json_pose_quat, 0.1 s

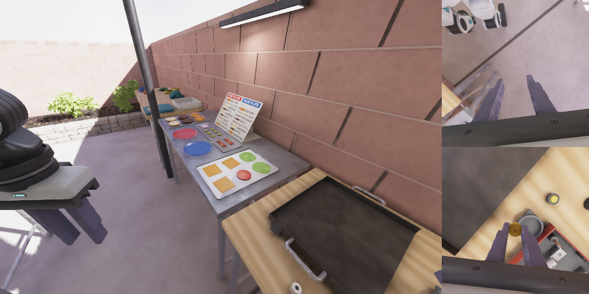R 263 -529 952, 1 0 -100, -45 -89 0, 25. L 331 270 1065, 0 0 -100, 0 100 0, 47. Base. Camera 160 -3 1380, 85 -3 -52, -3 -100 0
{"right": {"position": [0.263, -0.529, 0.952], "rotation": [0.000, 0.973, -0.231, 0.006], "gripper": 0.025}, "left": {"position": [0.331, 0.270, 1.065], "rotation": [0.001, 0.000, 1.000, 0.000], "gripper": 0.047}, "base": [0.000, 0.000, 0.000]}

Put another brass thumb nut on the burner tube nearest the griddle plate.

{"right": {"position": [0.212, -0.563, 0.952], "rotation": [0.005, 0.964, -0.265, 0.004], "gripper": 0.000}, "left": {"position": [0.330, 0.270, 1.064], "rotation": [0.002, 0.000, 1.000, 0.002]}}
